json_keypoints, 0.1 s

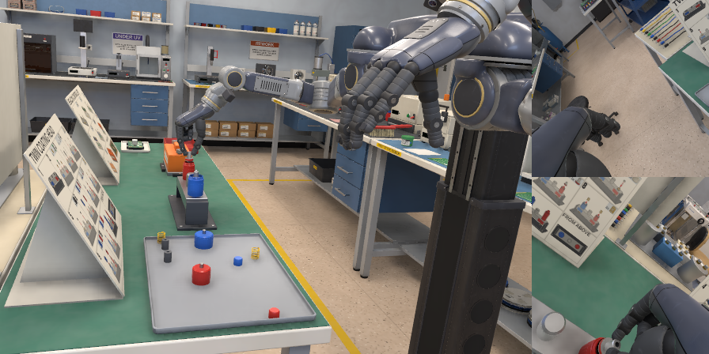R 478 -461 1018, 0 0 -100, 100 0 0, 1, tips 15 35 124, 16 57 125, 7 45 65, -10 43 57, -22 41 52. L 361 380 1226, 0 0 -100, -100 0 0, 96, tips 15 12 123, 21 -106 124, 4 -106 125, -13 -107 122, -28 -104 102. Base. Camera 664 867 1314, -29 -92 -26, -96 28 8
{"right": {"points": [478.6, -461.1, 1137.5, 467.7, -461.1, 1017.6, 488.5, -461.1, 1017.5], "thumb": [14.9, 35.1, 124.1], "index": [15.9, 57.3, 125.1], "middle": [6.7, 44.6, 64.8], "ring": [-9.9, 42.8, 56.9], "little": [-21.7, 41.4, 51.9]}, "left": {"points": [361.8, 379.5, 1346.4, 303.4, 380.0, 1226.5, 419.4, 379.5, 1226.2], "thumb": [15.1, 12.0, 123.1], "index": [21.1, -105.7, 124.2], "middle": [4.0, -106.2, 125.3], "ring": [-12.5, -106.9, 121.5], "little": [-28.1, -104.4, 102.2]}, "base": [0.0, 0.0, 0.000]}

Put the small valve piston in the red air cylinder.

{"right": {"points": [478.5, -461.1, 1128.5, 468.0, -461.3, 1008.6, 488.0, -461.3, 1008.5], "thumb": [15.7, 41.2, 121.7], "index": [16.8, 51.0, 123.1], "middle": [6.6, 44.6, 64.7], "ring": [-9.9, 43.0, 56.8], "little": [-21.0, 40.5, 52.5]}, "left": {"points": [361.8, 379.3, 1346.4, 303.4, 379.9, 1226.6, 419.4, 379.4, 1226.2]}}
